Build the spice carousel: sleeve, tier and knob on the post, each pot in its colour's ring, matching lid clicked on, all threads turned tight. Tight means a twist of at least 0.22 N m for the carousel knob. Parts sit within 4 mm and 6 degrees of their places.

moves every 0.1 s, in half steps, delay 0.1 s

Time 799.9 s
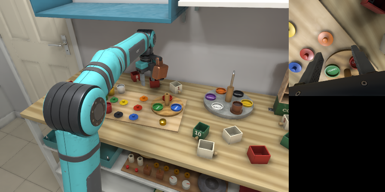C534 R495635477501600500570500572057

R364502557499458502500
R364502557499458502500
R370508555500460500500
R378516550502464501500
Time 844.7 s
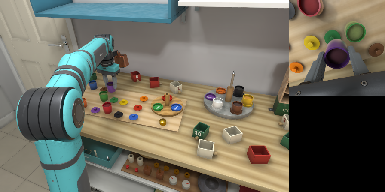C534 R457638473499600500411499546044

R647496483
R647496483
R648498481
R648498481
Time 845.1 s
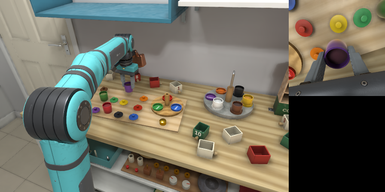C534 R480638471499600500411499546044

R647498483
R645498482
R645498482
R645500482
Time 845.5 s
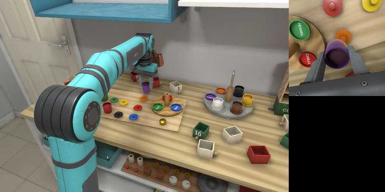C534 R503638468499600500411499546044

R646500485
R646498485
R646498485
R646498485
